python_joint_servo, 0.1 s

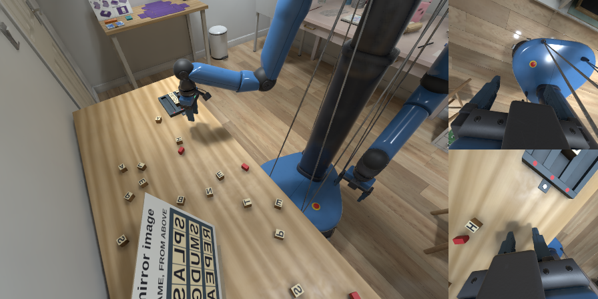R joints 38 7 105 -3 -111 23, 386 -467 847, -2 -6 -100, -88 -47 4, 38. L joints -5 -40 100 0 -60 0, 134 211 625, 0 0 -100, -8 -100 0, 94. Torso joints 676. Base. Camera 777 141 1448, -43 -47 -77, -68 73 -6
right.servo_j([0.658, 0.127, 1.828, -0.058, -1.932, 0.405])
right.gripper.move(0.038)
left.servo_j([-0.089, -0.693, 1.746, -0.001, -1.056, 0.007])
left.gripper.move(0.094)
torso.move(0.676)
base.move(0.000, 0.000, 0.000)

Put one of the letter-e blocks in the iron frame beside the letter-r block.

right.servo_j([0.513, 0.095, 1.867, -0.042, -1.948, 0.380])
left.servo_j([-0.088, -0.694, 1.746, -0.001, -1.055, 0.006])
